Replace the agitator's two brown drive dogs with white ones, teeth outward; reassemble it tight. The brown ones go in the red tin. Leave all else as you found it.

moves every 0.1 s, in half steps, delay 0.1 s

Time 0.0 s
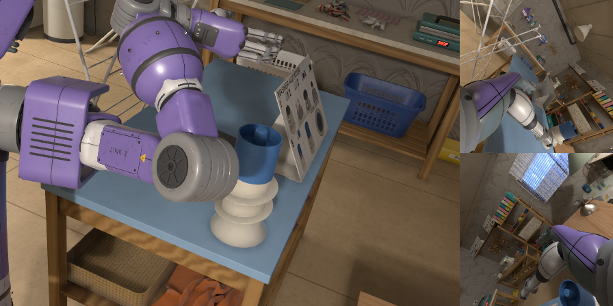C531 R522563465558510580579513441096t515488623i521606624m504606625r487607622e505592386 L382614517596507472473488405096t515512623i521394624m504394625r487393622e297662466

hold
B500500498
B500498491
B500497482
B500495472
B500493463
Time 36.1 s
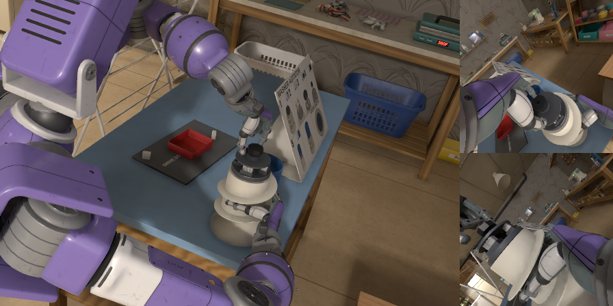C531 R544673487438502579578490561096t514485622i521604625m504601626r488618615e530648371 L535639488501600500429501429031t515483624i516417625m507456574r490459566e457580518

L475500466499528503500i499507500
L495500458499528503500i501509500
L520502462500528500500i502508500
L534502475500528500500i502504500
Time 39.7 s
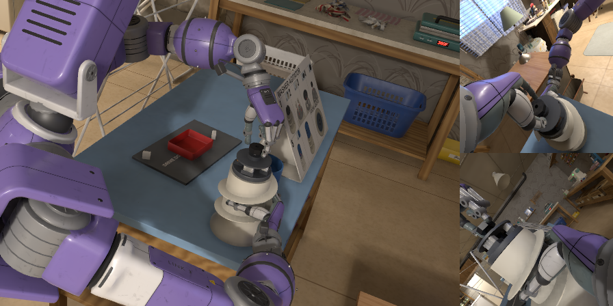C531 R544673487438502579578490561096t514485622i521604625m504601627r488617616e530648372 L541639489500600499439500579029t515483624i515421626m507456574r490459566e458600525

Rm500488501r501490504 Li500503500
hold
hold
L497498504
L494496512
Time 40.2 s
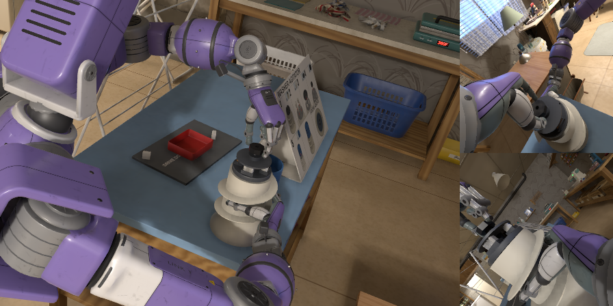C531 R544673487439502579579490561096t514485622i521604625m504601627r488617616e530648371 L541639489500600500439500579028t515483624i515424626m507456574r490459566e458600525

L501498530
L509500547
L497502550e491500504
L477500544i500505499
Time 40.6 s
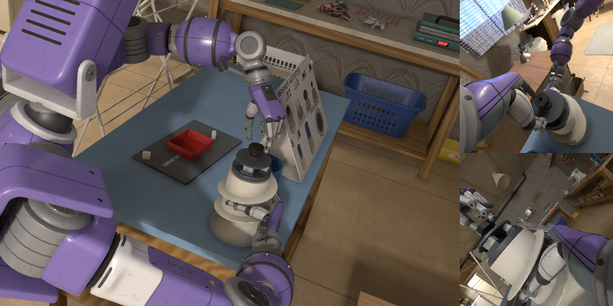C531 R544673487439502579578490561096t514485622i521604625m504601627r488617616e530648371 L542639496500600499439501579030t515483624i515419626m507456574r490459566e457600526

L458500524i501507499
L450500502i501508499
L455500475i502506500
L470500456
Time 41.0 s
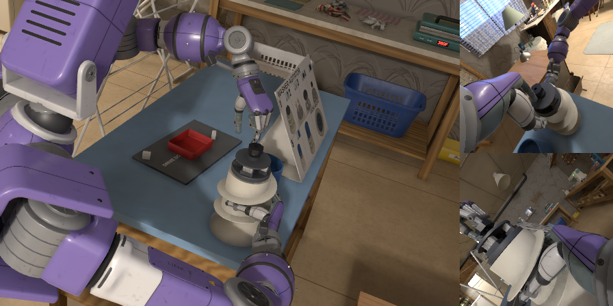C531 R544673487439502579578490561096t515484622i521604625m504601627r488617617e530648371 L533639498500600500438501579026t515483624i515429624m507456574r490459566e449601529

L498500450i501498501
L522502454i500495501
L541502474i500494501e543490479
L548502495i499491501
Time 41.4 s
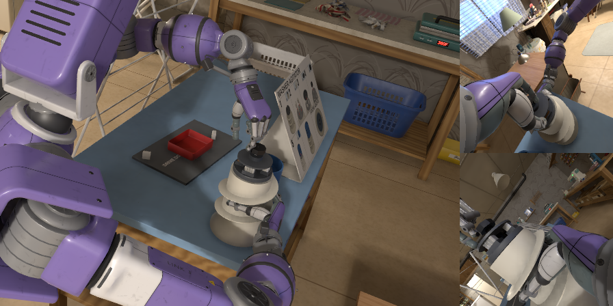C531 R544673487439502579579491561096t515485622i521605625m504601627r487617616e530647371 L535638489499600500439500579024t515483624i517431625m507456574r490459566e453600528

L542502500i498491501
L524506495i498496500
L509502491i499500500
Li500502500
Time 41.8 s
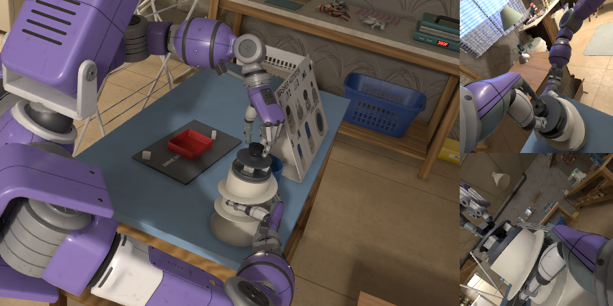C531 R544673487439502579578490561096t515485622i521605625m504602627r488617616e530648372 L541639489500600500439500579029t515483624i515421626m507456574r490459566e458600525

hold
Ri499491503m501488500r500490503
L501500502500496500500t500498501i500503500
L501500502500474500500t500496501i500506500
Rt497529505r500492503 L501500502502454499500t500496500i500506499
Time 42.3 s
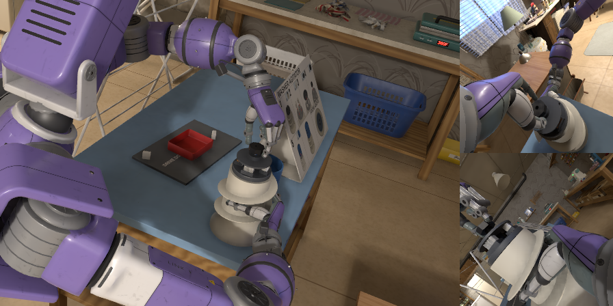C531 R544673487439502579578490561096t514485622i521605624m504601627r487617616e530648372 L541639489500600500437500578027t515482624i515425626m507456574r490459566e457599526

L500500500501460497500t500495500i500506500
L500500500499478498500t500495500i500506500e488488503
L500502500500472500500t500496500
L500500500500452500500t500497499
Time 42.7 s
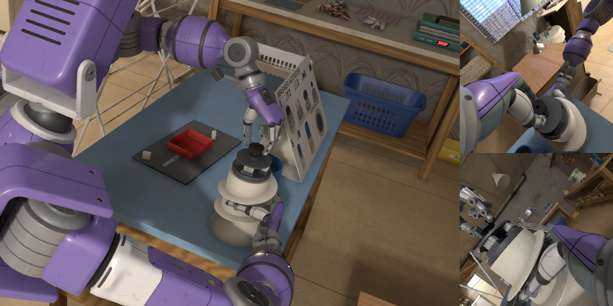C531 R544673487439501579578490561096t514485622i521605624m504601627r487617616e530648371 L542639489500600500420500559019t515478625i515430626m507456574r490459566e453596527

L500500500500428500500t500489497i501511497m500500498r500500498e480458496
L500500500500412500500t501482495i502518494m500500497r500500497
L500500500500404500500t501480495i503520494m500500497e506462484
L500500500500400500500t501479495i503520494m500500497r500500497
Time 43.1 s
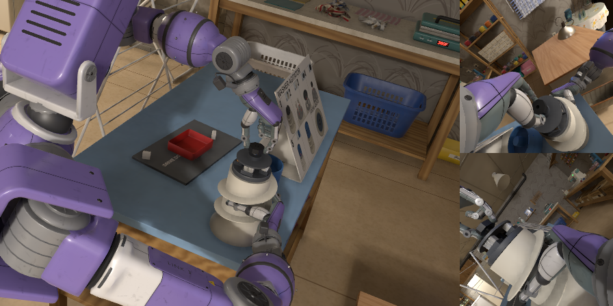C531 R544673487439501579578490561096t514485622i521605624m504601627r487617616e530648371 L542639489500600501402500519018t515477624i515432625m507456572r490459564e450589526

L500500500500396500500m500500497r500500497
L500498500500394500500m500500497
L500498500500392500500t502479494m500500497r500500497e565466440
L500500500500394500500
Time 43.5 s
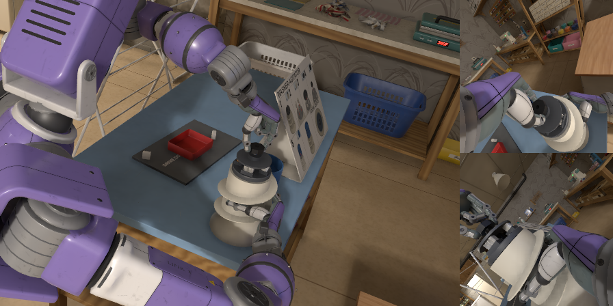C531 R544673487439501579578490561096t514485622i520605624m504601627r487617616e530648372 L541639489500600500414500449017t515476624i515432625m507456568r490459561e457583519

L500498500501394502500m500500497r500499497e572482428
L500498500501394502500e571486422
L501498497501400502500m500500497r500499498e563490423
Ri500490503r501493502 L499498498501416502500
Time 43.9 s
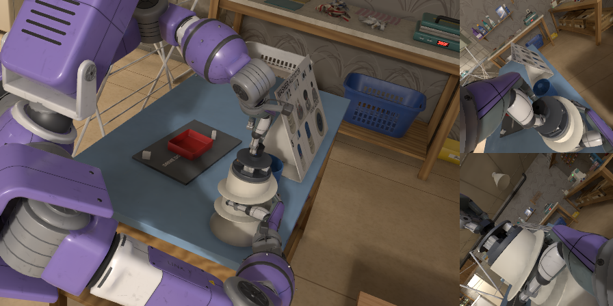C531 R544673487439502579578490561096t514485622i520605624m504601627r487617616e530648372 L541639489500600499473500404018t515477624i515433625m507456565r490458558e471578506

L499498498501444502500
Lm500499499r499499499
hold
Rt497530505r500494502
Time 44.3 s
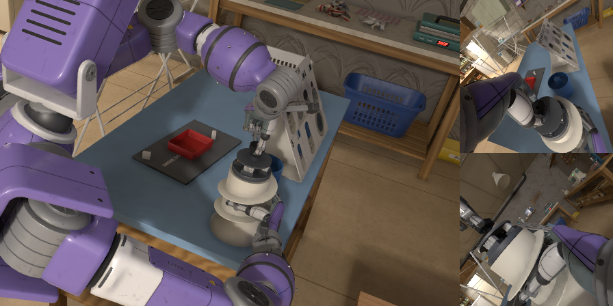C531 R544673487438501579578490561096t514485622i521605625m504601627r487617616e530648372 L541638489500600500514500401018t514477624i515433625m507456563r490458556e478579497

hold
L500490500
L500476500
L494458507500506500500
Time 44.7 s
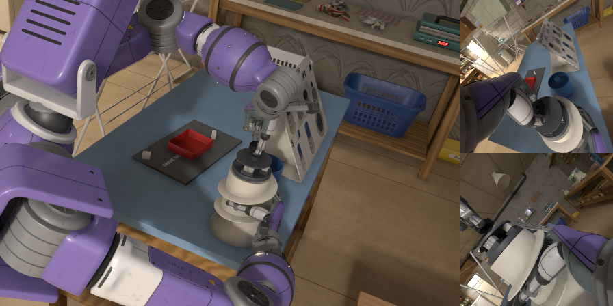C531 R544673487438501579578490561096t514485622i521605625m504601627r487617616e530648372 L541637489500600500514500401018t515477624i515432625m507455563r489457556e478578497

L487448515500518500500e467470515
L472458538500534500500e442470545
L457484558500548500500e419484576
L452518576500556500500e408508595
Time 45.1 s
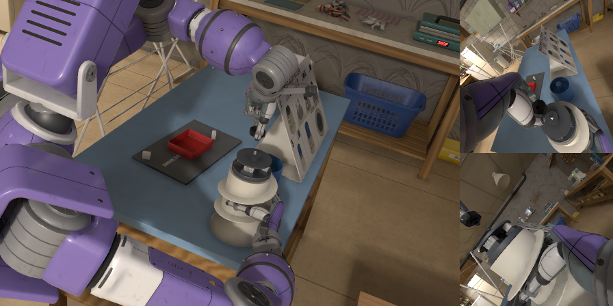C531 R544673487439501579578490561096t514485622i521605625m504601627r487617616e530648371 L537629494500600501497501400018t515477624i515432625m507455563r489457556e467574506

L453548578498558501500e405544603
L459574573498558501500e411570598
L467594565500558500500e417576582
L478604551500556500500e429570560
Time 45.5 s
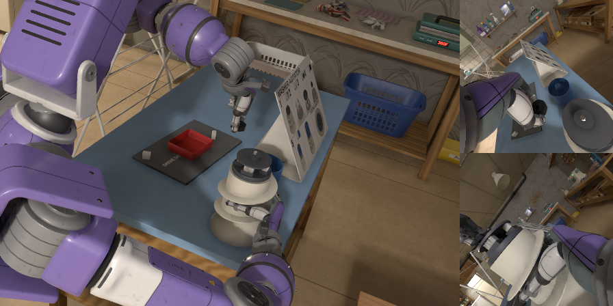C531 R544673487439502579578490561096t514485622i521605625m504601627r487617616e530648371 L528639509500600500457500410018t515477624i515432625m507455563r489457556e449585525

L485616543500556500500e438570547
L492620535499554498500e448566536
L494624529497554499500e456562528
L498622523495554498500
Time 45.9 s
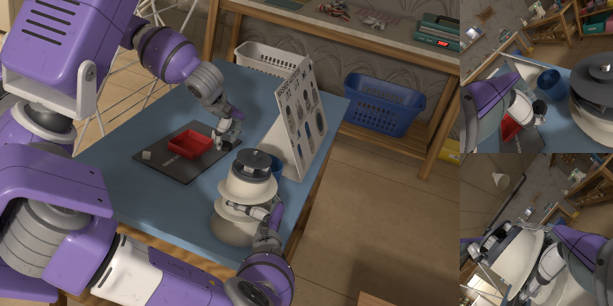C531 R544673487439502579578490561096t514485622i521605625m504601627r487617616e530648371 L525663518500600500425500434018t515477624i515432625m507455563r489457556e438598532

Re500498500 L501622521491556495500e468572517
L501608517491546495500
L499594512493532494500
L501574506496520495500
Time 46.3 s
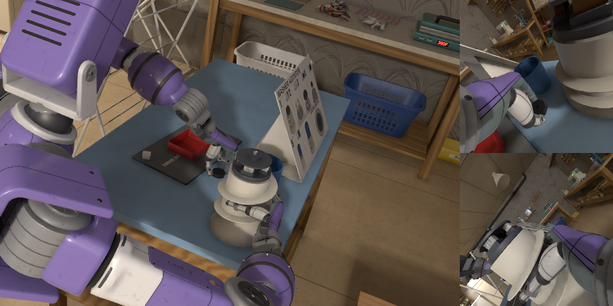C531 R544673487439502579578490561096t514485622i521605625m504601627r487617616e530648371 L525684521500600496408499462018t515477624i515432625m507455563r489457556e434608534

L501554502
L503534501
L503520501
L500508500
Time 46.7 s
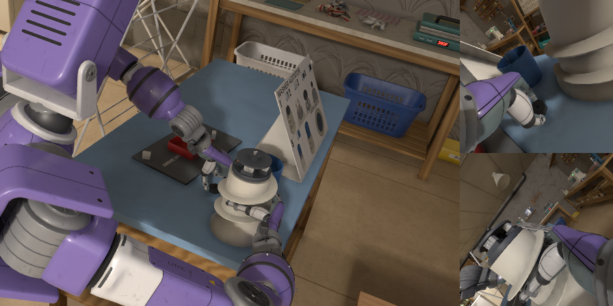C531 R544673487439502579578490561096t514485622i521605625m504601627r487617616e530648371 L525697522502600494404500471018t515477624i515432625m507455563r489457556e436614534

L500502500
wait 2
Lt502481495i503518495
Lt501491498i501508498
Lt500501500i500499500
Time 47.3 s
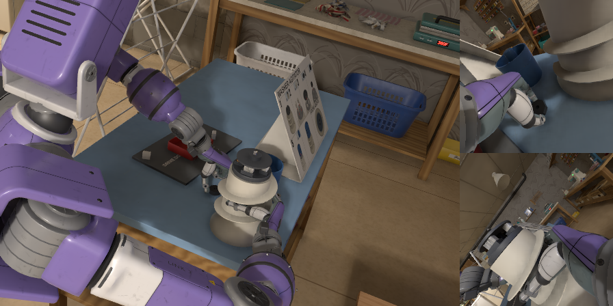C531 R544673487439501579578490561096t514485622i521605625m504601627r487617616e530648371 L525698522502600494405500470018t515477624i515432625m507455563r489457556e436615534

Rt498530505r500495502 Lt500501500
Lt500502500i500499500
L500496500t500502500i500499500
L498478501t500504500i500497500
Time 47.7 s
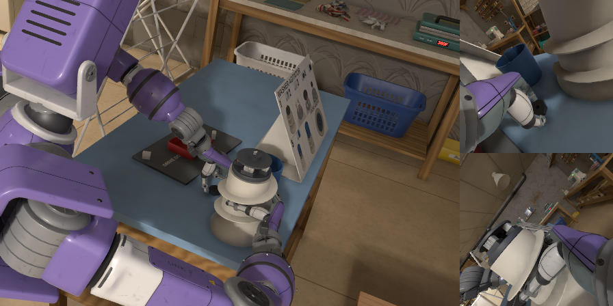C531 R544673487439501579578490561096t514485622i521605625m504601627r487617616e530648371 L525697522502600494405500470022t515479624i514430625m507455563r489457556e436615534

L499452503497500499500t500508500i500490500m500501505r500502504
L496422497489498496500t500506500m500501506r501503506e467466505
L496402491480496492500m499500506r501502508e456466505
Re500502500 L501388484472494489500m499500506e455470504
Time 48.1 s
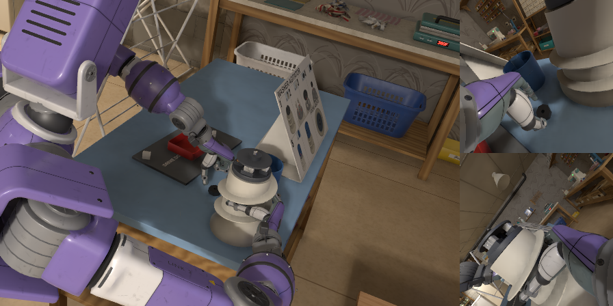C531 R544673487439501579578490561096t514485622i521605625m504601627r487617616e530647372 L524688521503600491405500470031t515485624i514422626m507456566r489459559e432611535

L508384480470494488500i501500500m500500505r500500504e462474500
L519378475467494487500m500501504
L522380472465494488500
L525386468465494488500m500500501r500500501
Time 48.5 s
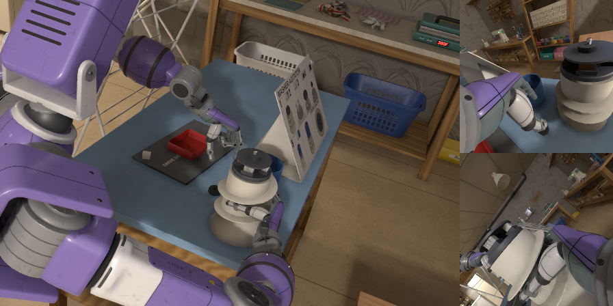C531 R544673487439501579578490561096t514485622i521605625m504601627r487617616e530648371 L526664517513595471406503465033t515486624i515420626m506456573r490460565e424605535

L528390462465496488500
L533404449463496487500e512482497
L534424437461498488500e522484496
L530462442466498490500
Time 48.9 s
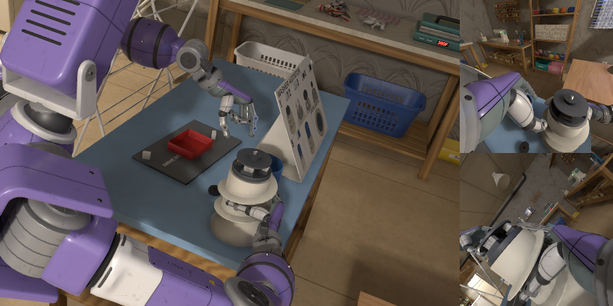C531 R544673487439501579578490561096t514485622i521605625m504601627r487617616e530648371 L533641508523583449408502461033t515486624i515420626m506456574r490460566e424602535

L522492454474498492500
L511506472485500496500
hold
L502500499
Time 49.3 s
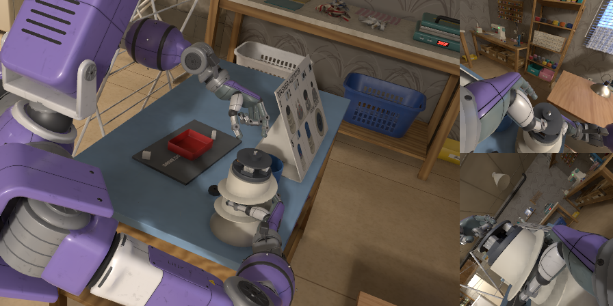C531 R544673487439501579578490561096t514485622i521605625m504601627r487617616e530647372 L538636497528571435408500460033t515486624i515420626m506456574r490460566e428602535

hold
L501502497t501497500i500503500
L505514487500496500500t501495500i500505500
L509526476500494500500t500495500
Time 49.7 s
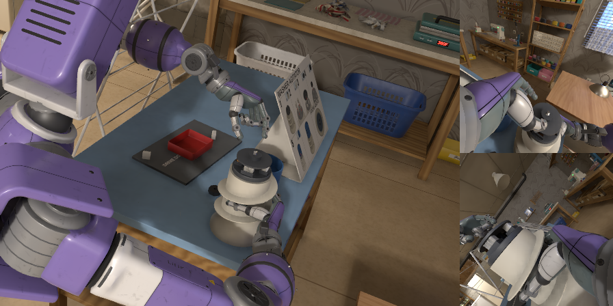C531 R544673487439501579578490561096t514485622i521605625m504601627r487617616e530647372 L538636497528571435408500460031t515485624i515422626m506456574r490460566e428602535

L511528472t500496500i500505500
L509526478t500496500i500505500
L508524480t500496500i500505500
L507520483t500496500i500505500e516496497
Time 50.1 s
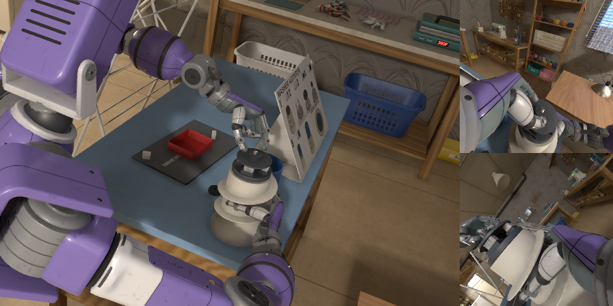C531 R544673487439501579578490561096t514485622i521605625m504601627r487617616e530647372 L540642491529571436409500458022t515479624i515429626m506456574r490460566e432602534

L506510488t500496500i500505500e512494497
L502504495t500496500i500505500e504494498
Lt500501500i500506500
Lt500498499i500504499
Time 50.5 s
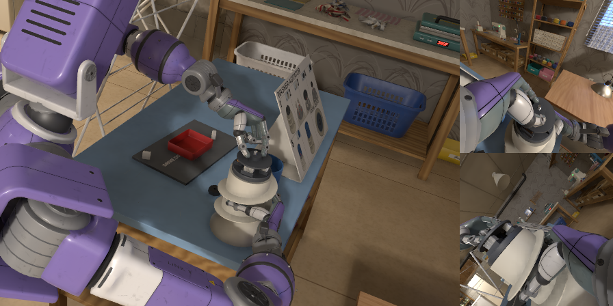C531 R544673487439501579578490561096t514485622i521605625m504601627r487617616e530648371 L541644490530571436409500458017t516477625i515433626m506456574r490460566e433601534

Lt500492499i501508498m500500498r500500498
Li500505498m500500497r500500497
Lt500491499i500505499m500500497
Lm500500497r500500497
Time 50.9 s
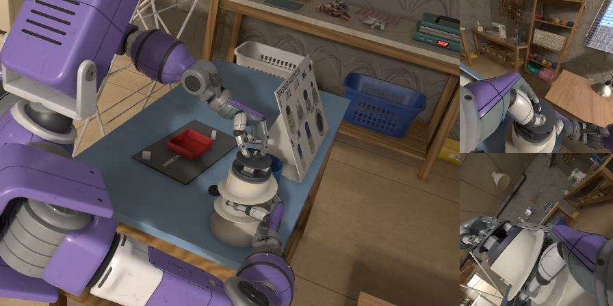C531 R544673487439501579578490561096t514485622i521605625m504601627r487617616e530648371 L541644490530571436409500458016t516476625i515434625m506456572r490460564e433601534

L500498500i501507498m500500497r500500497
L500486500t499493498m500500497
L500468500m500500497r500499497
L498444501
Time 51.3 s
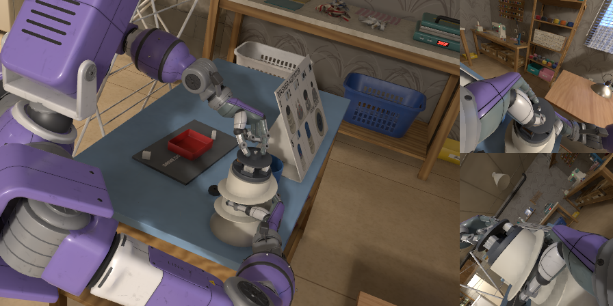C531 R544673487439501579578490561096t514485622i521605625m504601627r487617616e530648371 L541641490530571436409500458016t515476624i515434625m507456568r490460560e433600534

Rt499531505r501495502 L488428503500504500500t501493499i501506499m500499498
L453438513500514500500r500499499
L416462524500522500500t501492499i501507499m500500499
L396502532500526500500m500500499r500499499
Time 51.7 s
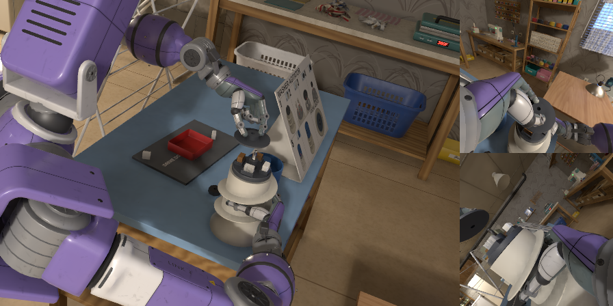C531 R544673487438501579578490561096t514485622i521605625m504601627r488618616e530648372 L535630491526571434407500463017t515476624i515434625m507455566r490458559e429599534

L394538533500526500500t500491498i501509498r500499499
L405572532498524501500t500490497i501510497m500500498r500499498
L420592532498524501500t501488497i502512497
L442608528500522500500t501487497i502513497
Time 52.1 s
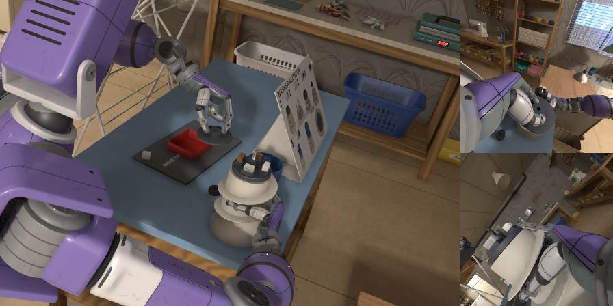C531 R544673487438502579578490561096t514485622i521605624m504601627r488618616e530648371 L512641498513570430402500482016t515476624i515434625m507456564r490457557e407611534

L462616523500520500500t501485496i502514496m500499499
L478622519501518502500
L488626517501516502500e529514506
L495628513501516502500e545518505
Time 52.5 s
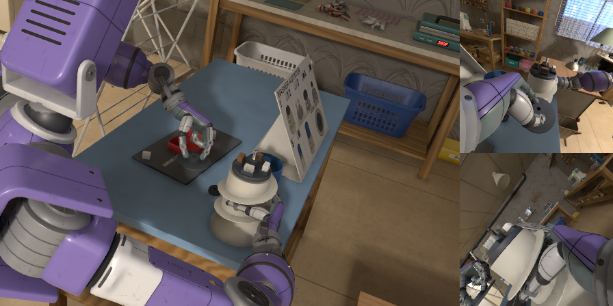C531 R544673487438502579578490561096t515485622i521605624m504601627r488618616e530648371 L506666502504570429400500495016t515475624i515435625m507455563r490457556e408615535

L500624513502516499500e555530505
L500614509502514499500e552540502
L500596504502510499500e537548498
L499572503e522542496
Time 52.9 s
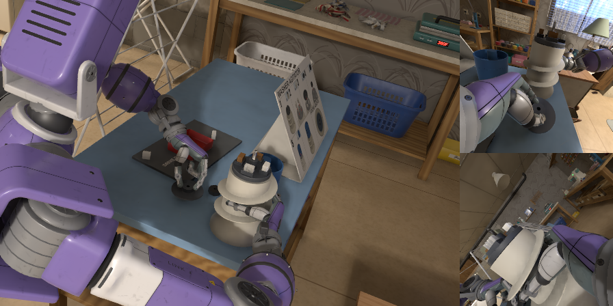C531 R544673487438501579578490561096t515485622i521605624m504601627r488618616e530648371 L506689504497570429400500505016t515475624i515435625m507455563r490457556e418623535

L499550503e511534495
L500530500e503520496
L500518500t500490498i501509497r500500499e501516497
L500506500t500494499i501505499
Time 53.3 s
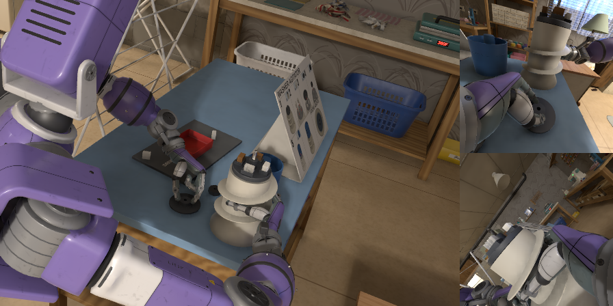C531 R544673487438501579578490561096t515485622i521605624m504601627r488618616e530648371 L505697504496571429400500505016t515475624i515434625m507455563r490457556e419628534

Li501506499m500501501r500500501
L500500500
Lm500501502
Lt500495499i501505499m500500501
Lt500498500i500502500m500499500
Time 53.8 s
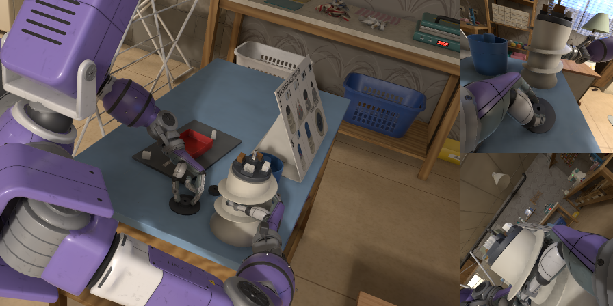C531 R544673487438501579578490561096t515485622i521605624m504601627r488618616e530648372 L505697504497571429400500505016t515476624i515434626m507456564r490457557e419629534

Lt500501500i500499500r500500499
Lt500501500i500499500m500500499
Lt500502500i500498500e497508499
Lt500502500i500498500
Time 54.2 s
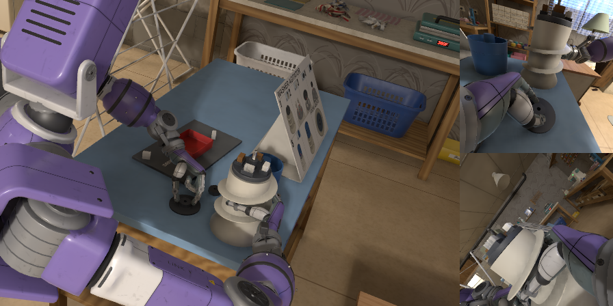C531 R544673487438501579578490561096t515485622i521605624m504601627r488618616e530648372 L505697504497571429400500505019t515477624i515432626m507455564r490457556e419629534

L499498503t500505500i500493500m500500502r500501502
L501482517t500504500m500501505r500501505e493502499
L504464531502500499500t500502500m500502507r500501505
L512438539514504498500m499501507r500501506
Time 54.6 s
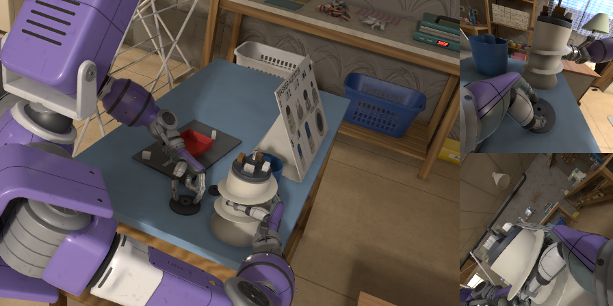C531 R544673487438502579578490561096t514485622i521605624m504601627r488618616e530648372 L506695507497571429400500505026t515482624i515426626m507456567r490458559e418629534

L523414538528506493500m499500505r500501505
L535392528540508490500m500499504r500501504
L543384515545508487500
L551378505545508487500
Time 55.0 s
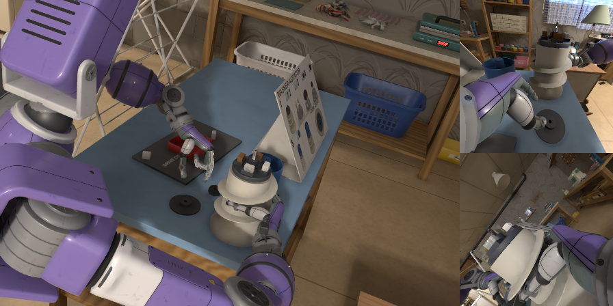C531 R544673487438501579578490561096t514485622i521605624m504601627r488618616e530648372 L511677514498584446401504509026t515481624i515425626m506457573r490459565e417621535

Ri501491503r499495502 L552380497545508487500e530456503
L554386488546508489500
L558386481548508488500
L562392468548508488500
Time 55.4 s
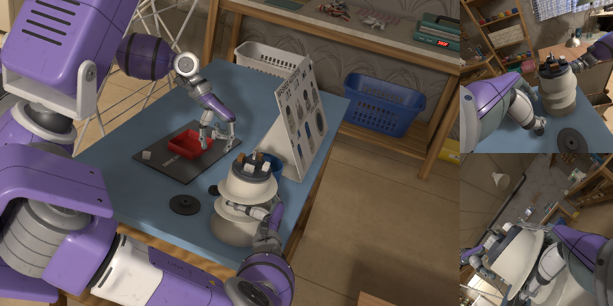C531 R544673487438501579578490561096t515485622i521605624m504601627r487618616e530648371 L520656515502596472402507516026t515481624i515425626m507456574r490460566e422615536

L564402454549508488500
L568424432554510488500e585442477
L566446415557512489500e592442470
L552482409557514490500
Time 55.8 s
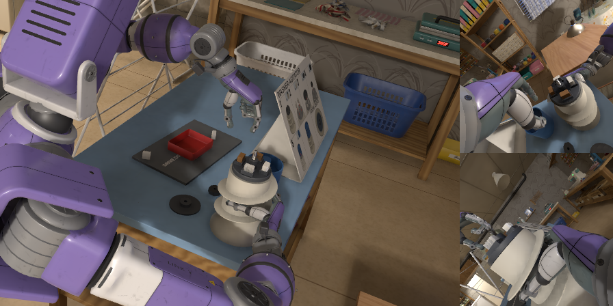C531 R544673487439501579578490561096t515485622i521605624m504601627r487618616e530648371 L534636507510599507403508524026t515481624i515425626m507456574r490460566e437605534

L532512414554514492500
L514528436541512494500
L502530462527508496500
L498520486514504498500
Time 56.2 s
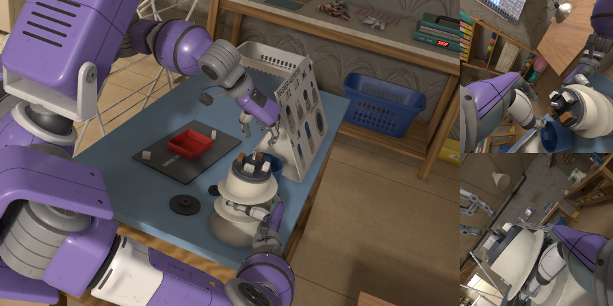C531 R544673487439501579578490561096t515485622i521605624m504601627r487618616e530648371 L542636491517589543407501536026t515481624i515425626m507456574r490460566e454599527

L500508496
L500502500
hold
L498502501t500497500i500505499
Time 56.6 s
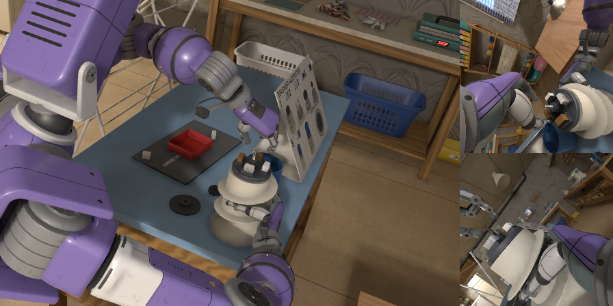C531 R544673487439501579578490561096t515485622i521605624m504601627r487618616e530648371 L542638490518587546407500537026t515481624i515425626m507456574r490460566e455599526

L501514506t500495500i500507499
Rt498531505i499490503r501495502 L504526514t500495500i500506500
L508532516t500496500i500504500
L507528514t500496500i500504500
